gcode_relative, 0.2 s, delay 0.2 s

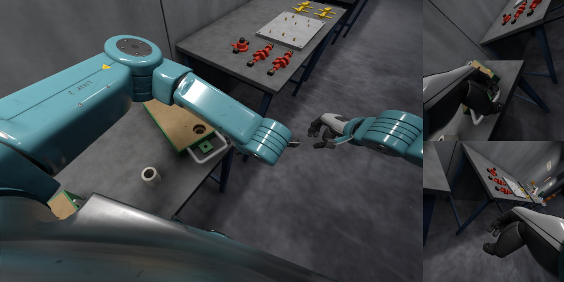R 512 -206 79, 4 2 -100, 98 20 4, 26, tips 15 26 124, 24 68 126, 6 68 125. L 412 37 77, 3 3 -100, -77 -64 -4, 27, tips 15 -25 125, 24 -68 125, 6 -68 125. Base. Camera 126 21 526, 52 17 -84, 30 -95 0

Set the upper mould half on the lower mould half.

T2 G91 G1 X0.0 Y0.0 Z0.0 A0.0 B0.0 C0.0 S27.0
M100 (base) 3.8 -25.3 4.8
